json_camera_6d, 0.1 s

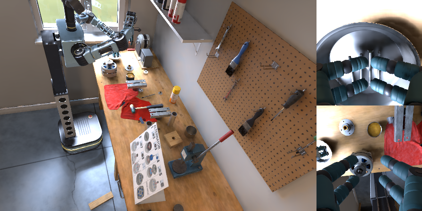R -250 -538 1663, -19 66 72, 23 75 -62, 34, tips 19 -25 131, 19 25 131, -19 24 131, -19 -25 131. L -459 -519 2094, -19 66 73, 35 74 -58, 3, tips 19 9 109, 19 -9 109, -19 -9 108, -19 10 109. Base. Camera 1281, 19 -66 -72
{"right": {"position": [-0.250, -0.538, 1.663], "rotation": [0.955, -0.045, 0.293, 0.227, 0.747, -0.625], "gripper": 0.034, "thumb": [0.019, -0.025, 0.131], "index": [0.019, 0.025, 0.131], "middle": [-0.019, 0.024, 0.131], "ring": [-0.019, -0.025, 0.131]}, "left": {"position": [-0.459, -0.519, 2.094], "rotation": [0.918, -0.140, 0.371, 0.347, 0.737, -0.580], "gripper": 0.003, "thumb": [0.019, 0.009, 0.109], "index": [0.019, -0.009, 0.109], "middle": [-0.019, -0.009, 0.108], "ring": [-0.019, 0.010, 0.109]}, "base": [0.000, 0.000, 0.000]}

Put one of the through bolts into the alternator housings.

{"right": {"position": [-0.250, -0.538, 1.663], "rotation": [0.955, -0.045, 0.293, 0.227, 0.747, -0.625], "gripper": 0.035, "thumb": [0.019, -0.026, 0.132], "index": [0.019, 0.026, 0.131], "middle": [-0.019, 0.024, 0.131], "ring": [-0.019, -0.025, 0.131]}, "left": {"position": [-0.461, -0.511, 2.101], "rotation": [0.919, -0.139, 0.370, 0.345, 0.738, -0.580], "gripper": 0.003, "thumb": [0.019, 0.010, 0.109], "index": [0.019, -0.010, 0.109], "middle": [-0.019, -0.010, 0.109], "ring": [-0.019, 0.010, 0.109]}, "base": [0.000, 0.000, 0.000]}
